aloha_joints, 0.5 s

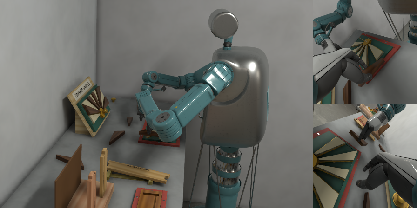R joints 55 18 -54 89 69 -74 -39, 473 0 835, 3 0 -100, -1 100 0, 21, tips 15 22 124, 15 72 125, 7 44 74. L joints 44 55 -52 122 78 -64 -34, 375 154 838, 2 1 -100, -8 100 1, 10, tips 15 -29 124, 15 -65 125, 6 -44 66. Torso joints 272. Base. Camera -125 1620 1529, 29 -90 -34, -94 -33 7
[0.761, 0.953, -0.912, 2.127, 1.369, -1.113, -0.590, 0.11, 0.015, -0.029, 0.124, 0.015, -0.065, 0.125, 0.006, -0.044, 0.066, 0.964, 0.306, -0.939, 1.560, 1.198, -1.299, -0.684, 0.22, 0.015, 0.022, 0.124, 0.015, 0.072, 0.125, 0.007, 0.044, 0.074, 0.272, 0.000, 0.000, 0.000]

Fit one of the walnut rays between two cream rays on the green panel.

[0.758, 0.674, -0.969, 2.165, 0.839, -1.203, 0.062, 0.00, 0.016, -0.040, 0.121, 0.016, -0.055, 0.122, 0.006, -0.045, 0.062, 0.943, 0.321, -0.877, 1.538, 1.084, -1.256, -0.370, 0.22, 0.015, 0.022, 0.124, 0.015, 0.071, 0.125, 0.007, 0.044, 0.075, 0.272, 0.000, 0.000, 0.000]
